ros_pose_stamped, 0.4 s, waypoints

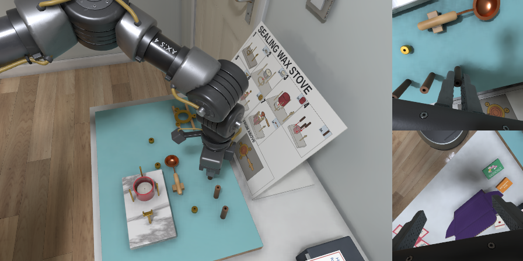R 451 -125 362, 0 0 -100, 36 93 0, 110. L 607 357 74, 0 0 -100, 34 94 0, 12. Base. Camera 512 15 663, 9 62 -78, 100 -9 4
right_pose: {position: {x: 0.4509, y: -0.1246, z: 0.3621}, orientation: {x: 0.185, y: 0.983, z: -0.001, w: 0.002}}
right_gripper: {position: 0.1100}
left_pose: {position: {x: 0.6066, y: 0.3566, z: 0.0736}, orientation: {x: 0.171, y: 0.985, z: -0.002, w: 0.001}}
left_gripper: {position: 0.0124}
base: {forward: 0.0000, left: 0.0000, turn_left: 0.000}

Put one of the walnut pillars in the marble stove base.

right_pose: {position: {x: 0.4508, y: -0.1245, z: 0.3619}, orientation: {x: 0.184, y: 0.983, z: -0.001, w: -0.002}}
left_pose: {position: {x: 0.5964, y: 0.3532, z: 0.1382}, orientation: {x: 0.171, y: 0.985, z: 0.001, w: -0.001}}
left_gripper: {position: 0.0082}
